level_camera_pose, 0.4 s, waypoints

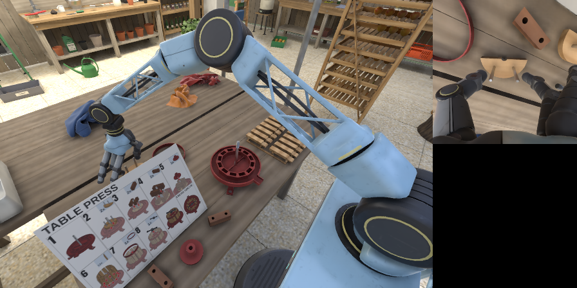R -367 668 564, 0 100 -3, -38 -3 -92, 74, tips 0 -50 176, 30 124 157, 0 48 178, -30 124 157. Camera 744, 1 70 72, 100 -2 0
R408667391500600497462497408074t500500500i500500500m500500500r500500500

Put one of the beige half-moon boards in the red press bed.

R408669391500600498462498408074t500501500m500501500
